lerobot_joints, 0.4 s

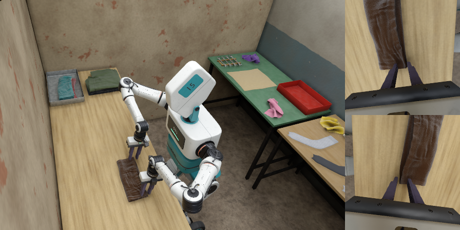R joints 109 35 -113 133 -97 73 11, 349 -121 834, 19 -1 -98, 98 -5 19, 34. L joints 104 42 -109 131 81 -75 -3, 370 141 834, 19 -1 -98, -98 5 -19, 34. Torso joints 280. Base. Camera 717 876 2134, -39 -64 -66, -89 43 11
{"right_j1.pos": 109.1, "right_j2.pos": 34.8, "right_j3.pos": -112.8, "right_j4.pos": 133.0, "right_j5.pos": -97.4, "right_j6.pos": 72.8, "right_j7.pos": 10.8, "right_grip.pos": 27, "left_j1.pos": 104.3, "left_j2.pos": 41.7, "left_j3.pos": -108.8, "left_j4.pos": 131.1, "left_j5.pos": 80.9, "left_j6.pos": -75.4, "left_j7.pos": -2.7, "left_grip.pos": 27, "t1.pos": 280.2, "forward.pos": 0.0, "left.pos": 0.0, "turn_left.pos": 0.0}

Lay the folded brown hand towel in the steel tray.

{"right_j1.pos": 108.4, "right_j2.pos": 35.4, "right_j3.pos": -111.2, "right_j4.pos": 131.8, "right_j5.pos": -90.6, "right_j6.pos": 73.1, "right_j7.pos": 7.3, "right_grip.pos": 28, "left_j1.pos": 104.0, "left_j2.pos": 41.8, "left_j3.pos": -107.6, "left_j4.pos": 129.5, "left_j5.pos": 87.9, "left_j6.pos": -76.6, "left_j7.pos": -6.0, "left_grip.pos": 30, "t1.pos": 280.2, "forward.pos": 0.1, "left.pos": 0.0, "turn_left.pos": 0.0}
